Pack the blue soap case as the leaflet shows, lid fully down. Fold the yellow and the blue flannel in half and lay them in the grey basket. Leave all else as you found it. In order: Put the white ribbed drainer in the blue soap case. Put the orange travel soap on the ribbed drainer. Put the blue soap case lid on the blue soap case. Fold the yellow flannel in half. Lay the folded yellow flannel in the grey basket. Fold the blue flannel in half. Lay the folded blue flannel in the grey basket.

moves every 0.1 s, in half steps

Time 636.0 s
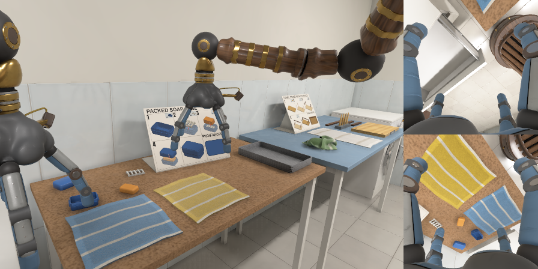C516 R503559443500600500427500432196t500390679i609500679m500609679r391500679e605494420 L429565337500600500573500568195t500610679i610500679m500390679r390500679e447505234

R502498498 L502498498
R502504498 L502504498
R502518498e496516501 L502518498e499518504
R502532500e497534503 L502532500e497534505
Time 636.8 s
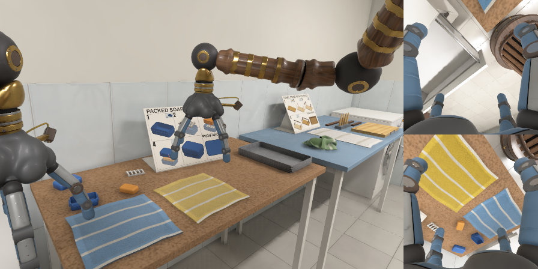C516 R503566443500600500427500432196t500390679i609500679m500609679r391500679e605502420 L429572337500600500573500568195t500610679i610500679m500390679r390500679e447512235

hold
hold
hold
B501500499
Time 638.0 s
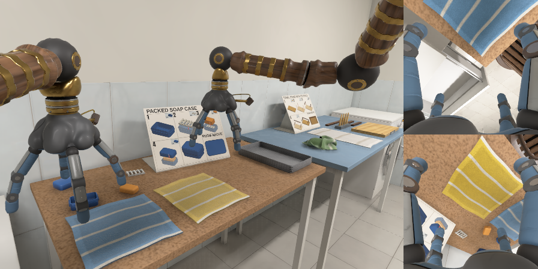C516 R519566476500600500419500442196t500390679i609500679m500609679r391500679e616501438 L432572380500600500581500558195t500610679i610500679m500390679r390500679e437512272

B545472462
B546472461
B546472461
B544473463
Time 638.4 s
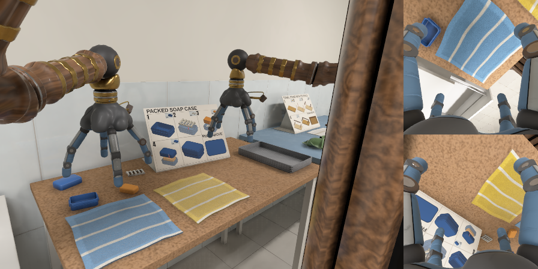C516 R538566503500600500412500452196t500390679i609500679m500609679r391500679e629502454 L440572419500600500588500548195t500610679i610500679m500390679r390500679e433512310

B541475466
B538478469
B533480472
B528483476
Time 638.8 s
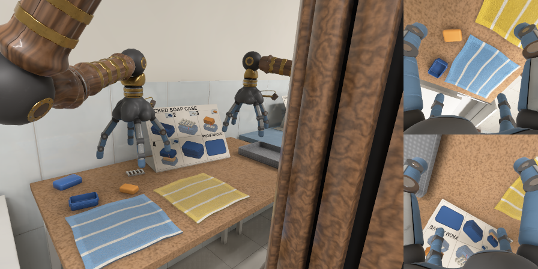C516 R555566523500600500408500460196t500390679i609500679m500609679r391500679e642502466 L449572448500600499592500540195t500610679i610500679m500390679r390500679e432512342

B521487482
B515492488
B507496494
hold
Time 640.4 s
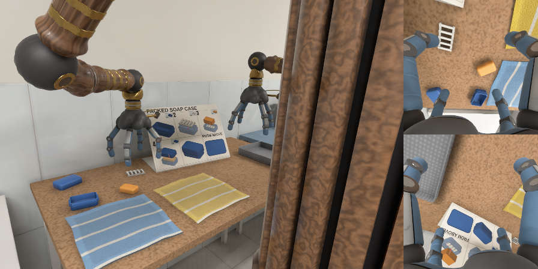C516 R560566529500600500407500463196t500390679i609500679m500609679r391500679e647502471 L438588480500600498600500501161t500593679i588500679m500412679r412500679e425503378

L457544569504532499500t500493500i489500500m500511500r511500500e499472580
L459542564504530499500t500492500i489500500m500511500r512500500e507472578
L466532550502524502500t500491500i488500500m500511500r512500500e510478565
L477522536502518502500t500491500i488500500m500512500r512500500e511484551
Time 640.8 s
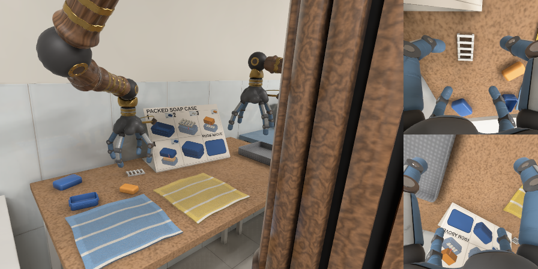C516 R560566529500600500407500463196t500390679i609500679m500609679r391500679e647501471 L428598495500600498598499478136t500582679i573500679m500426679r427500679e425497395

L487510517t500491500i488500500m500512500r512500500
Lt500491500i488500500m500512500r511500500
R501498496 L502498498t500491500i495500500m500505500r505500500
Lt500490500i495500500m500505500r504500500
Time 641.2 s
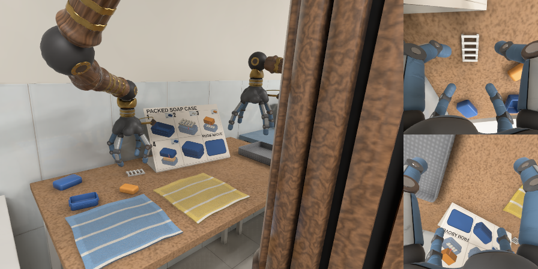C516 R560566529500600500407500463196t500390679i609500679m500609679r391500679e647502471 L427599497500600499597500476114t500571679i562500679m500437679r438500679e426496397

Lt500488500
Lt500497499i493500499m500507499r507500499
L502498498500502500500t500489498i481500496m500519496r519500496
L506506499t500496500i496500500m500504500r504500500
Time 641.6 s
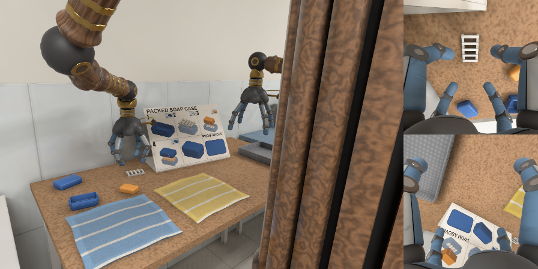C516 R560566529500600500407500463196t500390679i609500679m500609679r391500679e647502471 L427599497500600499597500475092t500560678i551500677m500449677r449500677e426496397

L513524505t500491501i496500501m500504501r503500501
L523542511502500500500t500491501i500500502m500501502r501500502
L525552513t500494499i490500498m500510498r511500498
L521552510502502502500t500499500i499500500m500501500r501500500
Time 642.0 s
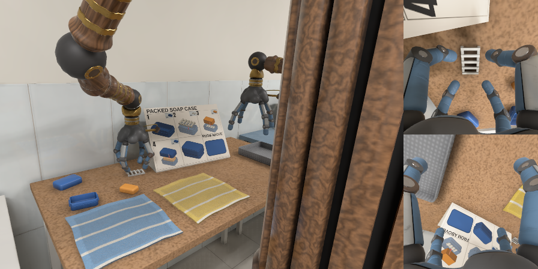C516 R560566529500600500407500463196t500390679i609500679m500609679r391500679e647502471 L432609500500600500597499475078t500551678i547500678m500453678r453500678e431498402

L513544503t500499500i499500500m500501500r501500500
L504528499t500489498i489500497m500511497r511500497
L500512498t500499500i501500501m500499501r499500501
Lt500499500e501494512
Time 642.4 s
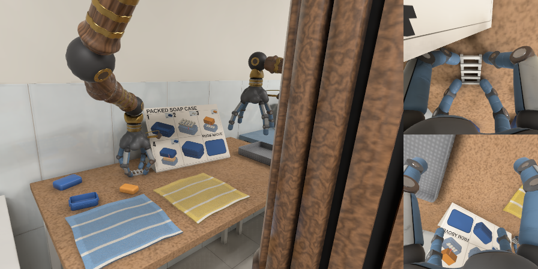C516 R561566529500600500407500463196t500390679i609500679m500609679r391500679e647502471 L433614500500600500597500474067t500545678i542500677m500458677r458500677e435500404

Li507500502m500493502r493500502
hold
L502498498t500497500i495500500m500505500r504500500
Lt500496500i495500500m500505500
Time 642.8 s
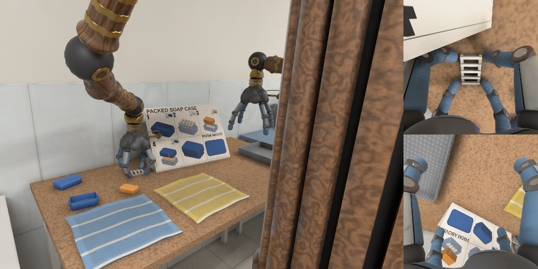C516 R560566529500600500407500463196t500390679i609500679m500609679r391500679e647502471 L433614500500600500597500474074t500547678i546500679m500454679r453500679e434499405

Lt500496500i495500500m500505500
Lt500496500i495500500m500505500r505500500
Lt500496500i495500500m500505500r505500500
Lt500496500i495500500m500505500
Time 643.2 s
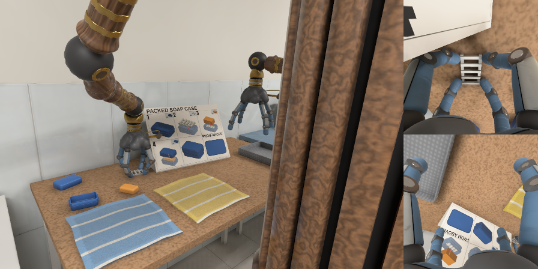C516 R560566529500600500407500463196t500390679i609500679m500609679r391500679e647502471 L433614500500600500597500474064t500542679i541500679m500459679r458500679e434499405

Lt500499501i499500500m500502500r501500500
Lt500498499i495500498m500504498r504500498
Lt500495498i491501497m499508497r508499497
Lt500494497i489501496m499509496r510499496
Lt500493497i489502496m499509497
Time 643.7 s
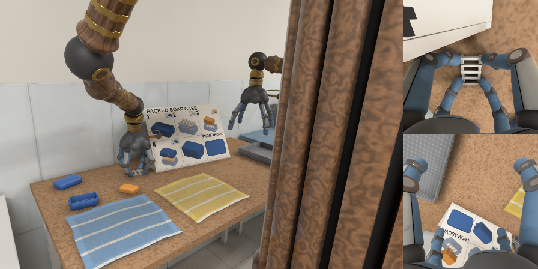C516 R560566529500600500407500463196t500390679i609500679m500609679r391500679e647502471 L433614500500600500597500474058t500540678i538499678m500463678r462501677e434499405

Lt500494498m499507498r507499498
Li493504497m499507498
Li496505499
L502496498
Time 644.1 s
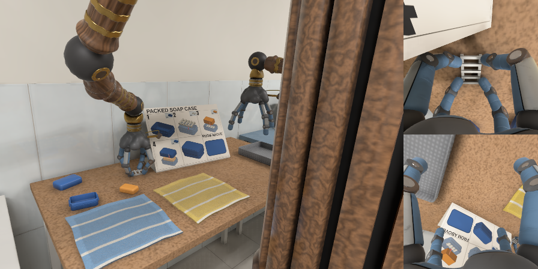C516 R560566529500600500407500463196t500390679i609500679m500609679r391500679e647502471 L433614500500600501597500474056t500539678i535498677m502464678r463501677e434499404

L502484498
L497470495i494502498m498507498r507499498
L488452490m498506498
L477440480
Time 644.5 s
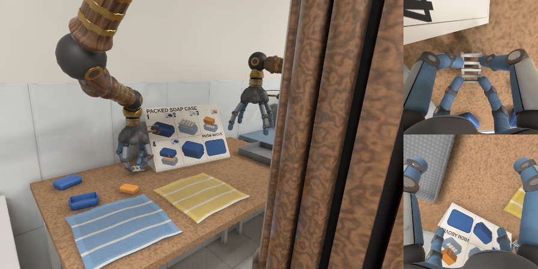C516 R561566529500600500407500463196t500390679i609500679m500609679r391500679e647502471 L431606499499600501597501474050t500536677i531500676m503466677r465503677e431499401

L470434464e460484457
L463442442r505497498e457488442
L458466419e465500424
L456488401e475510411
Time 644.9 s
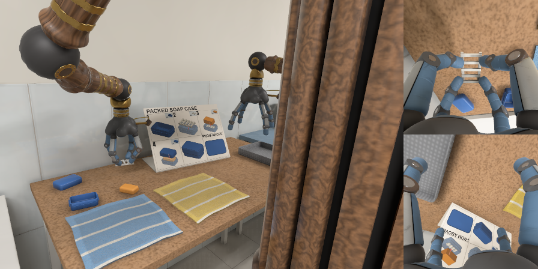C516 R560566529500600500407500463196t500390679i609500679m500609679r391500679e647502471 L423596485499600501597501474050t500536676i531500676m503466677r465503677e422498386

L459498394e480510406
L459500394498498498500e484508407
L459500394e489504410
L459500394e491500412
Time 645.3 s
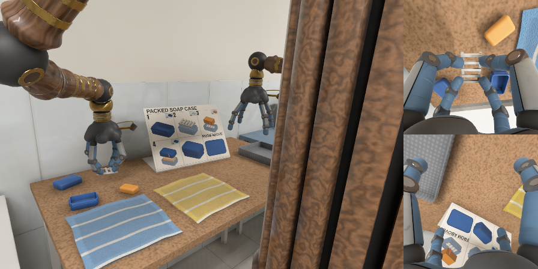C516 R560566529500600500407500463196t500390679i609500679m500609679r391500679e647502471 L413596463500600501597501475050t500536676i531500676m503466677r465503677e419500363

L459500394e494496413
L459502394e496492415
L457500397e499488418
L461500404e500488426
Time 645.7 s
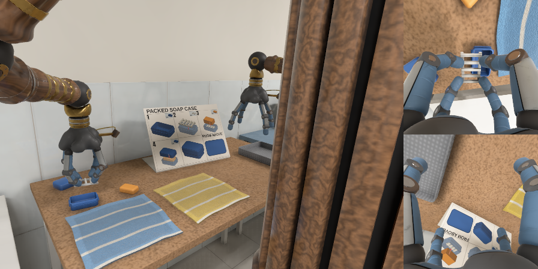C516 R560566529500600500407500463196t500390679i609500679m500609679r391500679e647501471 L404597440500600501597501475050t500536676i531500676m503466677r465503677e418498342

L469498423e500490445
L481498449e499492467
L493498477
hold
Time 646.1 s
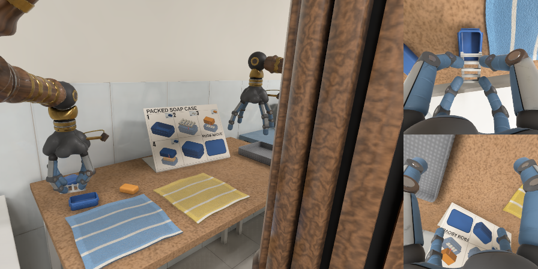C516 R560566529500600500407500463196t500390679i609500679m500609679r391500679e647502471 L400597431500600501597500475050t500536676i531500676m503466677r465503677e419496332

hold
hold
L502498498
hold
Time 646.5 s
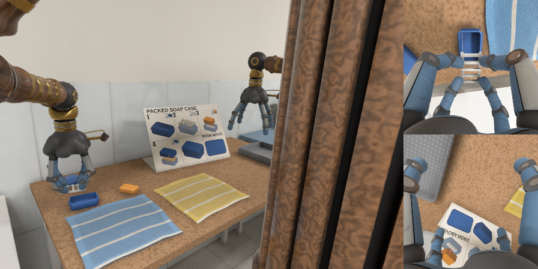C516 R560566529500600500407500463196t500390679i609500679m500609679r391500679e647502471 L400597431500600500597500475050t500536676i531500676m503466677r465503677e419496332

L503496495
L503496495
hold
hold
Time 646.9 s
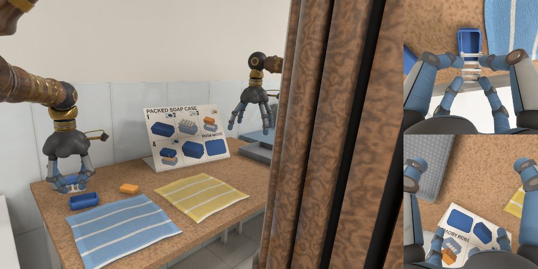C516 R560566529500600500407500463196t500390679i609500679m500609679r391500679e647502471 L400597430500600500597500475050t500536676i531500676m503466677r465503677e419496332

L511506506
L521516514
L527522519500502500500
L524522517
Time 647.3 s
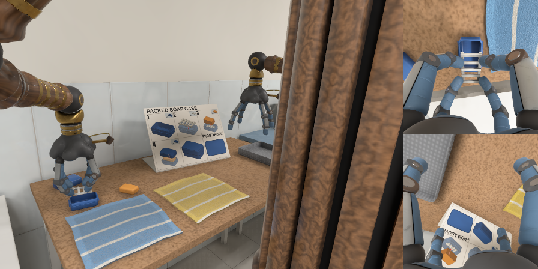C516 R560566529500600500407500463196t500390679i609500679m500609679r391500679e647502471 L404601434500600500597500474050t500536676i531500676m503466677r465503677e420498334

L519522510
L509520504
L504516501
L504514499
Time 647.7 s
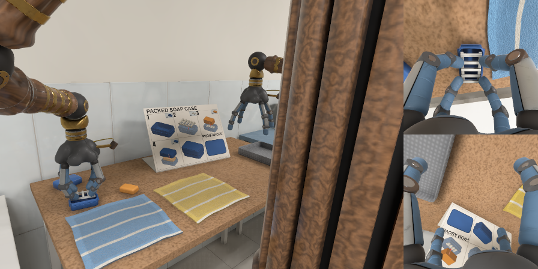C516 R560566529500600500407500463196t500390679i609500679m500609679r391500679e647502471 L406605435500600500597500474050t500536676i531500676m503466677r465503677e422501337

L502514500
L502512500
hold
L502500498
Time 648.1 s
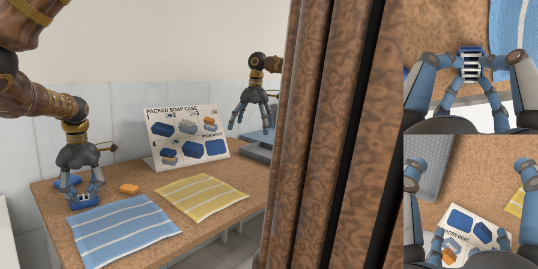C516 R560566529500600500407500463196t500390679i609500679m500609679r391500679e647502471 L406608435500600500597500474050t500536676i531500676m503466677r465503677e423502338

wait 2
Lt500501500i500500499m497503498r503497498
Lt500509501i510500501m497493500r493497500
Lt500518502i521500502m497482501r482497501
Lt500519502i524500503m498478502r479498502
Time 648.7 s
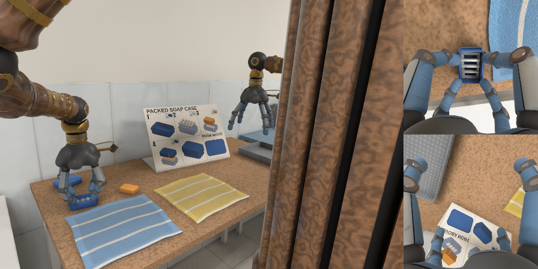C516 R560566529500600500407500463196t500390679i609500679m500609679r391500679e647502471 L406608435500600500597500474072t500548678i544500678m500456678r455500678e423502338

hold
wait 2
Lm500499500
hold
hold
